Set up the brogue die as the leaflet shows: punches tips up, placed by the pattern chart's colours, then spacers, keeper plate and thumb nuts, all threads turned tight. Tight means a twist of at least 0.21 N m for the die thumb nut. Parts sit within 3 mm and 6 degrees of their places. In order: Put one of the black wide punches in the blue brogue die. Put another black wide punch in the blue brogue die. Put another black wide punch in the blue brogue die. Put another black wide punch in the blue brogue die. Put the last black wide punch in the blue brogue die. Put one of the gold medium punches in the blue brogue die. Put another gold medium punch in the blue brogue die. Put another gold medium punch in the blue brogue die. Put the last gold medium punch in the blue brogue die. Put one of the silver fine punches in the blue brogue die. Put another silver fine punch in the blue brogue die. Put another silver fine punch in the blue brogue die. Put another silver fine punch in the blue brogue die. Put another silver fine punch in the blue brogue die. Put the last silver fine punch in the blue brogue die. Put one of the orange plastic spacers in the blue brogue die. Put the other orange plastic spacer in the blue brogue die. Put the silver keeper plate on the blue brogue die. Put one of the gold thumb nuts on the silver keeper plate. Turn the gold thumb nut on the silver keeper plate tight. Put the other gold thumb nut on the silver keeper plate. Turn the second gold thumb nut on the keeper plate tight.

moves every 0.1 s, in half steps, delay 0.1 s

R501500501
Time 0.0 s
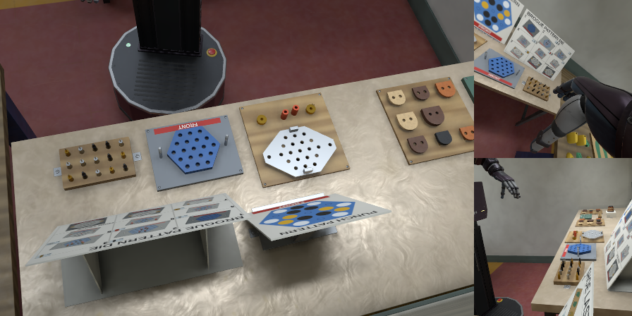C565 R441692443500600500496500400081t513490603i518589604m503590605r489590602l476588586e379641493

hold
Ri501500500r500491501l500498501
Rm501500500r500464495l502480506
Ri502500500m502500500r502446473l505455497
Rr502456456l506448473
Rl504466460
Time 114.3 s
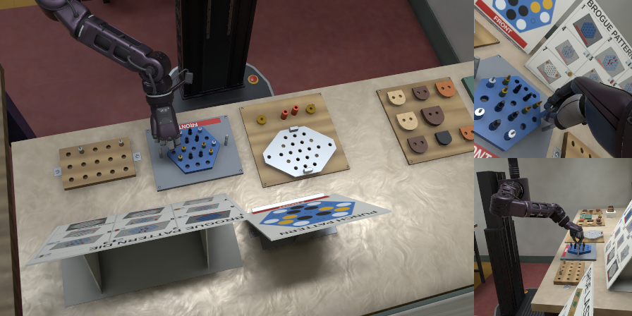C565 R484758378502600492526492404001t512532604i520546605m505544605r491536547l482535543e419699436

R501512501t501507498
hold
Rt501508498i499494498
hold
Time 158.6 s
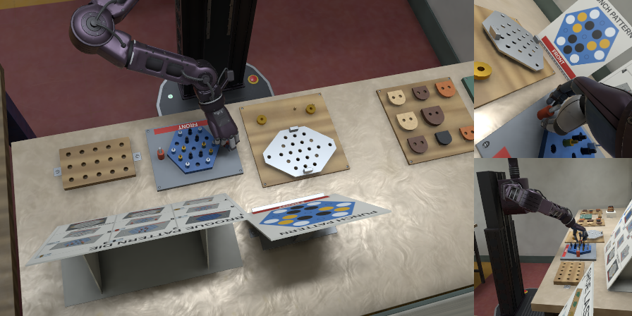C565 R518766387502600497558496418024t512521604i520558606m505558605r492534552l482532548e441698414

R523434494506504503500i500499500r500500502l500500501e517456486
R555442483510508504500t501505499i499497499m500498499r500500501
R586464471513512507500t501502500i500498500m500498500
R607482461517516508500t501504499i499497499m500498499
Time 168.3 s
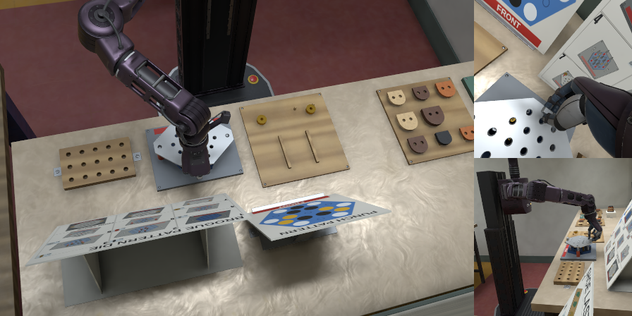C565 R501757365493592540521540411007t513528604i520547606m504548605r491536547l482535543e448689409

hold
R500498503503498500500
hold
R501496501500498500500t501521492m500494498
R501496501500498500500
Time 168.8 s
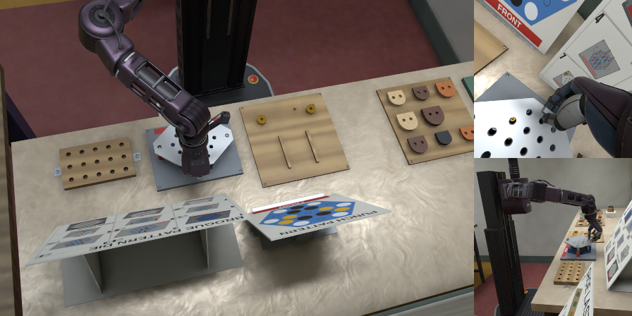C565 R501757365493591540521541411007t513528604i520547606m504548605r491536547l482535543e448689409

hold
hold
R500498503501500499500
R500498503503500494500
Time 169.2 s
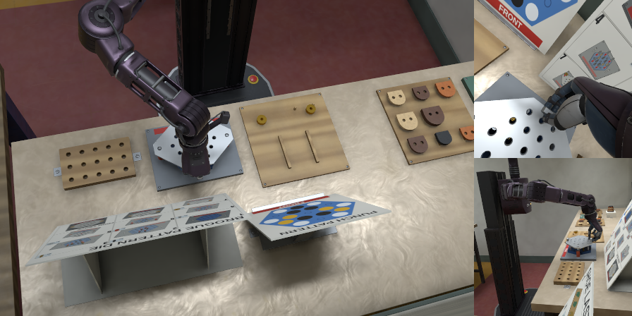C565 R501757365492591540522541411007t513529605i520548606m504549605r491536547l482535543e448689409

hold
R501498501
hold
hold
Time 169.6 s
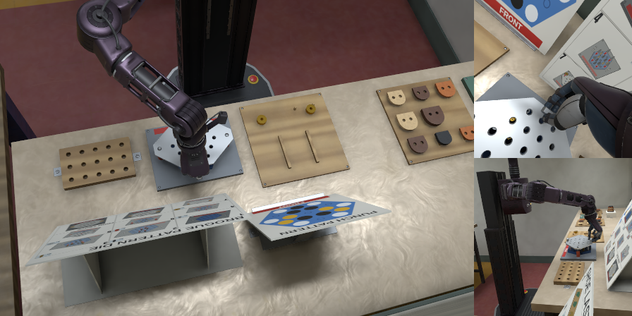C565 R501757365495591541523541412007t513529605i520548606m504549605r491536547l482535543e447690410

hold
hold
hold
R501496504
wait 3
R503500503
R503502503
R501506504
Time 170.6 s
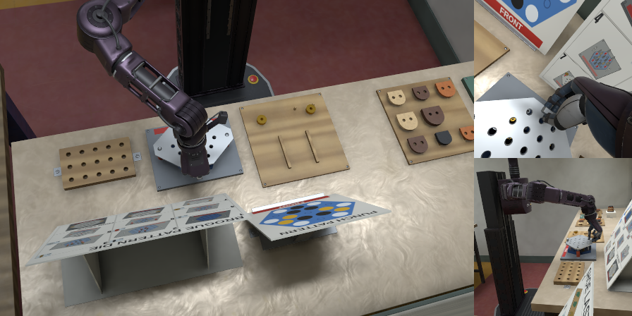C565 R501758365495591541523541412007t513529605i520548606m504549605r491536547l482535543e447690410

R500506503
R500506503
R501506501
R503506503
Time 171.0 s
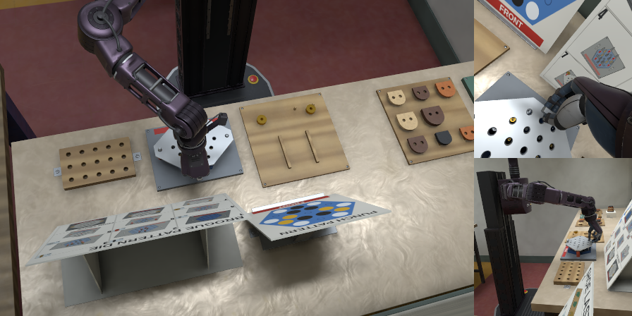C565 R501759365495591541523541412007t512529605i520548606m504549605r491536547l482535543e447691410

R500508503
R500508503
R500506503
R503504503
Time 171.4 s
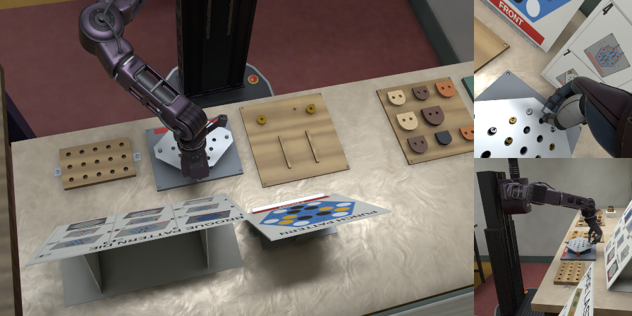C565 R501761365495591541523541412007t513529605i520548606m504549605r491536547l482535543e448692410

hold
hold
R500500503
hold
R500500503500500500500t501515495i499494498m500495498
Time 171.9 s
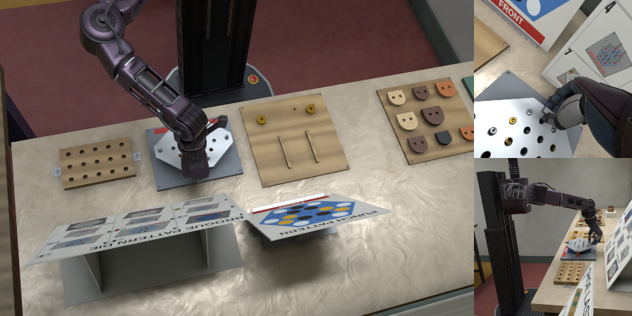C565 R501762365495591541523541412007t513529605i520548606m504549605r491536547l482535543e448692409

Rt500505498i500498499m500498499
Rt500499500i500501500m500501500
Rt500497500i500504500m500504500
Rt500496500i500506500m500506501
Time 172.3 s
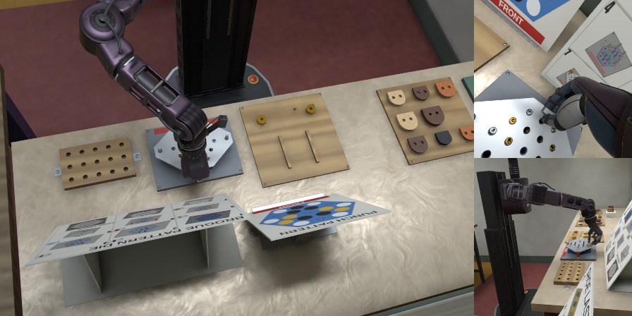C565 R501762365495591540523540412009t513527605i520549606m504548604r491536547l482535543e448692409

Ri500507500m500508501r500498502l500498502
Ri500504500m501508502r500497503l500499502
Rm501508502r500499504l501498505
Rt500501500m501508502r500500503l500499503
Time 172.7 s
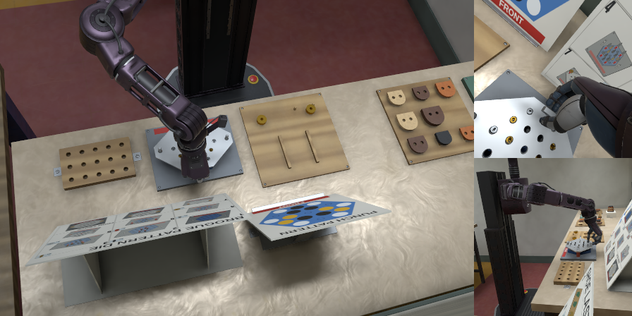C565 R501762366495591541523541412018t513523605i520555606m505553604r492534549l482534545e448692409

R501488501i500499500m500501501r500500502
R501474501m500497500r500500502l500499502
R501462501l501499502
R503458503r500500502
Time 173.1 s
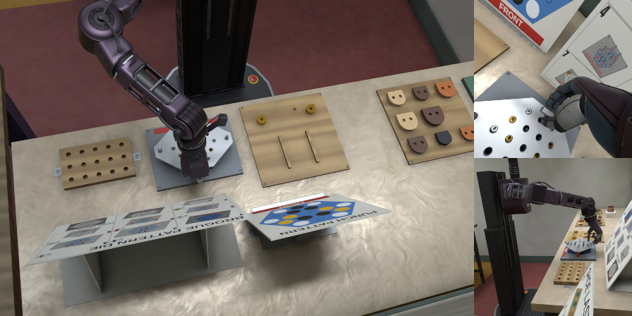C565 R501759365495591541523541412018t513524605i520554606m505556606r492534552l482533548e447691410

R503462503r500500502l501500501
R500470503
R500482503r500500502
R501492501l500501501
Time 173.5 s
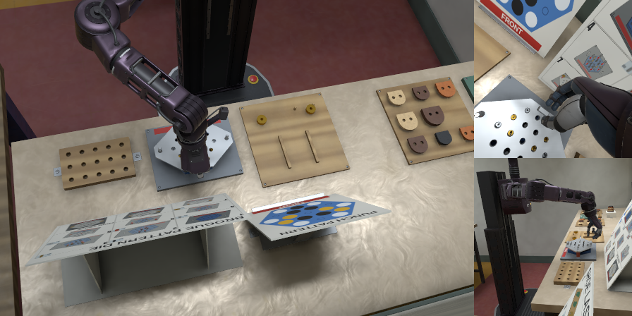C565 R501753365495591541523541412018t513524605i520554606m505555606r492534554l482532549e446689410

hold
hold
hold
Rt500499500i500502500m500499499e497490500
Rt500492501i499511502m499492494
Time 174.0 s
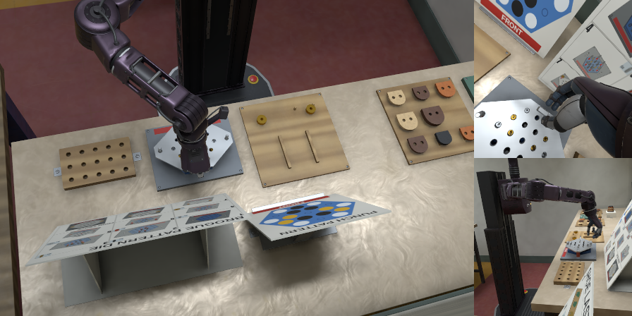C565 R501752365495591541523541412018t513524605i520554606m505555606r492534556l482533550e446688410

Rt500479501i497523501m499484480
Rt500471499i494529499m500483467
Rt500473497i495524496m501491469
Ri495514497m501497479
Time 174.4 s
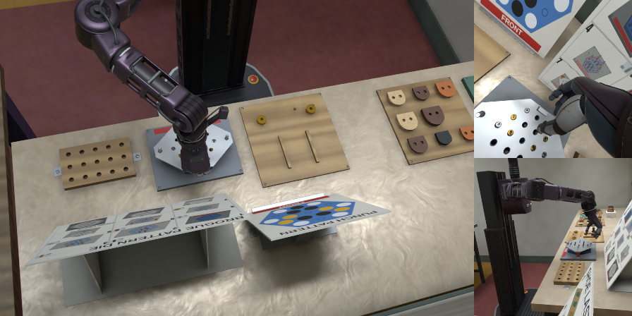C565 R501752365495591541523541412038t513507606i517575607m504539586r492534556l482533550e446688410

Rt500491498
Rm500499495
Rm500500496
hold
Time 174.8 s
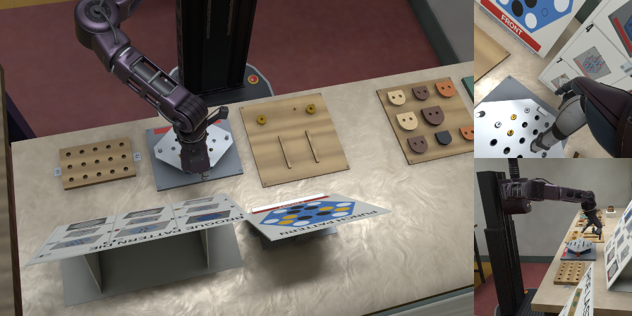C565 R501752365495591541523541412060t513489603i513589604m505536565r492534556l482533550e446688410

hold
hold
R510498513t500506501i500495501
R522498524t500517502i500483502
R538498539496498499500t500516501
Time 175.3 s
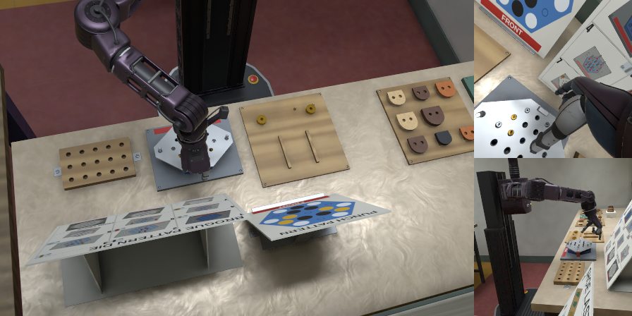C565 R502752366495591541523541412060t513490603i513588604m505536562r492534556l482533550e446688410

R549498550493494499500t500513500i500487500
R563498564490488496500t500511500i500490500e510494496
R572498575486482495500t500506500i500495500e511492494
R579498582481478493500t500505500i500496500
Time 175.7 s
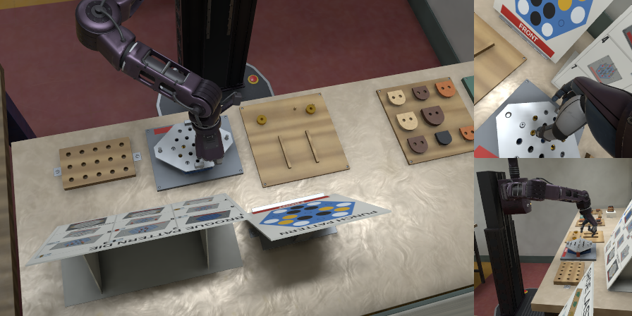C565 R511752375494593537527537411033t513508604i513570605m505536562r492534556l482533550e447687410

R579498585480476492500t500507499i500495499r500500499l500500499
R582498585479472491500t500501500i500499500r500499500l500499500
R578498583479472491500t501506499i501493499r500500499l500500499
R575502581479472491500t500498500i500502500r500500501l500500501e549512481
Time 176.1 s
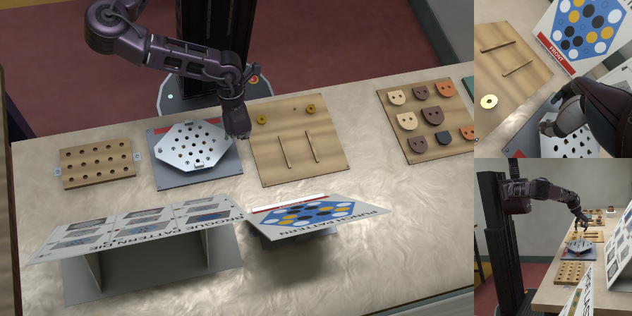C565 R526752391494597522544523413023t513515604i513564605m505536562r492534555l482533550e453688407

R569508575479472491500i500502500
R556526560480474492500
R542542543483480492500
R522552524489486495500r500500499l500500499
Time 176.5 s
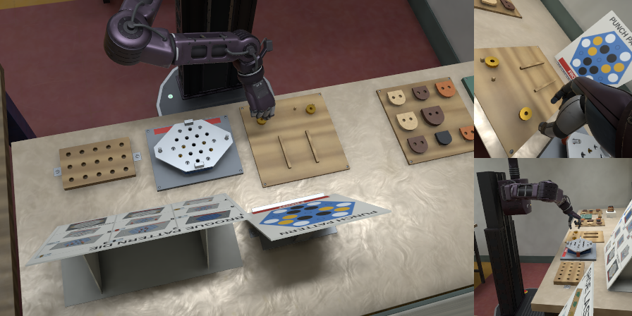C565 R540754405497600507561507421025t513514604i513566605m505536562r492534556l482533551e463692404

R507552513491490497500
R501542504496494499500
R500530503
R500516500
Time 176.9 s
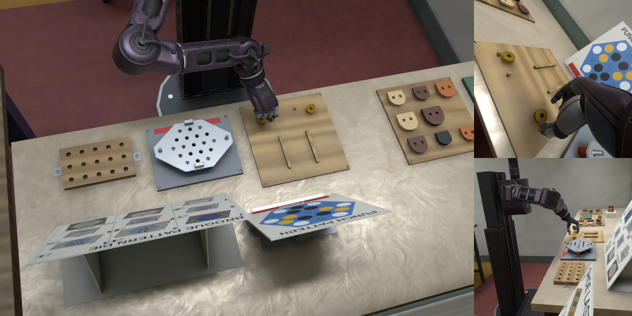C565 R543764407500600500567500425025t513513604i513566605m505536562r492534555l482533550e465700404

hold
R501500501
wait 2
R501510501e504502501
R503520500e504506501
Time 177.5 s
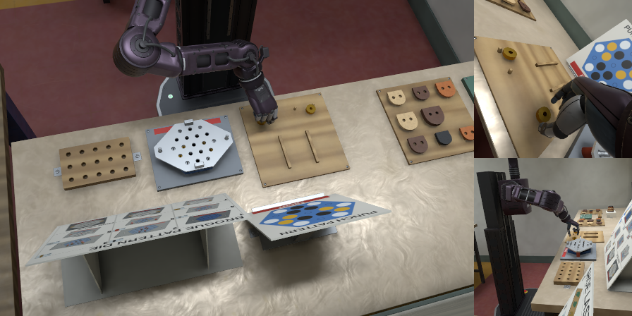C565 R543766407500600500567500426026t513513604i513566605m505536562r492534555l482533550e465702404

R503526500
R500524500
R499514501
hold
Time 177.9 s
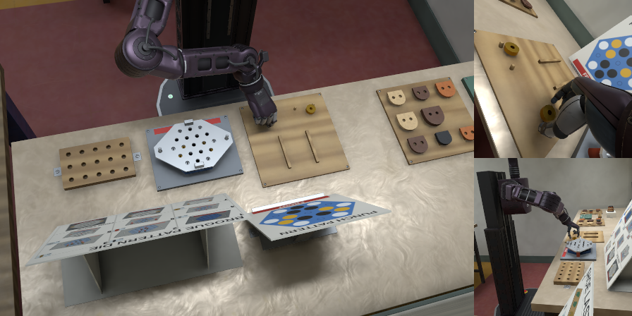C565 R543771407500600500567500426026t513513604i513566605m505536562r492534555l482533550e466704404

R501500501
Rt500505500i500495500
hold
hold
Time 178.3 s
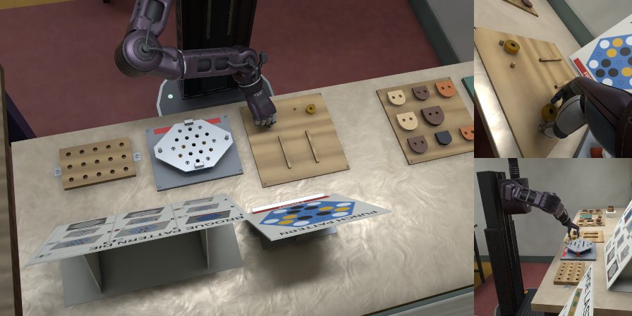C565 R543771407500600500567500426023t513515604i513564605m505536562r492534555l482533550e466705405

Rt500504500i500496500
Ri500496500
Rt500503500i500496500
Rt500503500i500496500
